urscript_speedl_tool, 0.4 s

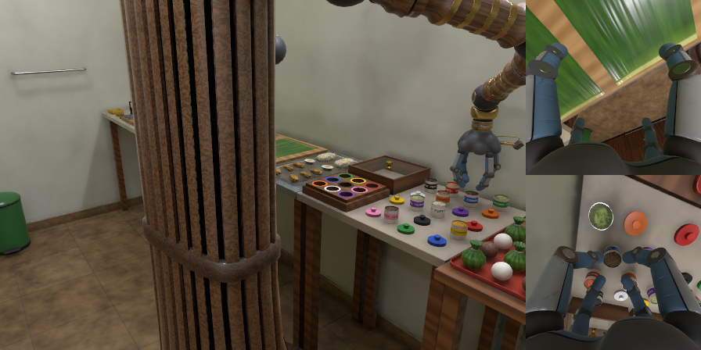R 692 495 1287, 0 100 0, -99 0 -14, 53, tips 0 -37 179, 36 0 179, 0 36 179, -36 0 179. L -154 417 1958, 0 100 0, 71 0 -70, 195, tips 0 110 179, 110 0 179, 0 -110 179, -110 0 179. Base. Camera 581, -1 34 94, 100 2 0

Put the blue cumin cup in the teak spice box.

speedl(in_tool([-0.001, -0.007, 0.079, 0.00, 0.00, -0.02]), a=5) # right
rq_move(190) # right
set_thumb([0.000, 0.007, 0.000]) # right
set_index([-0.008, 0.000, 0.000]) # right
set_middle([0.000, -0.008, 0.000]) # right
set_ring([0.008, 0.000, 0.000]) # right
speedl(in_tool([0.000, 0.000, 0.000, 0.00, 0.00, 0.00]), a=5) # left
rq_move(0) # left
set_thumb([0.000, 0.000, 0.000]) # left
set_index([0.000, 0.000, 0.000]) # left
set_middle([0.000, 0.000, 0.000]) # left
set_ring([0.000, 0.000, 0.000]) # left
set_base([0.000, 0.000, 0.000])
